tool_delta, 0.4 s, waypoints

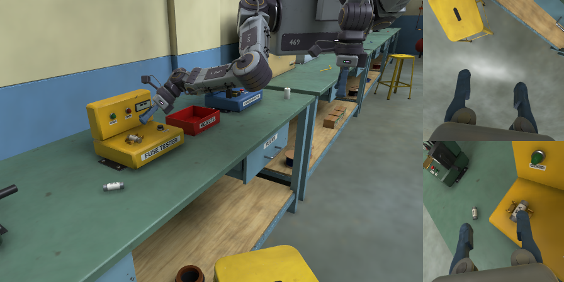R -229 317 893, -71 62 -33, -25 21 95, 72. L 344 199 767, -3 100 1, 34 0 94, 72. Base. Camera 1342, -1 41 91, 100 2 0

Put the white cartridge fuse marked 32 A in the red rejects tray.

R505510499506497465500 L500500500 B500500500
